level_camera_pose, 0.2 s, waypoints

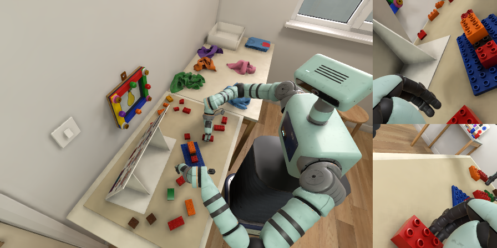R 171 841 620, 0 100 1, -15 1 -99, 29, tips 12 18 105, 18 59 105, 3 59 106. L 37 808 367, 0 100 0, 63 0 -78, 41, tips 13 -12 104, 17 -67 105, 3 -66 105. Base. Camera 868, 5 76 65, 100 -6 0
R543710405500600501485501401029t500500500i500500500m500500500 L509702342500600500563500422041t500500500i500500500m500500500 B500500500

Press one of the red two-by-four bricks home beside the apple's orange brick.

R542707404500600500480500402012t502521494i499490497m500496498 Li500499500
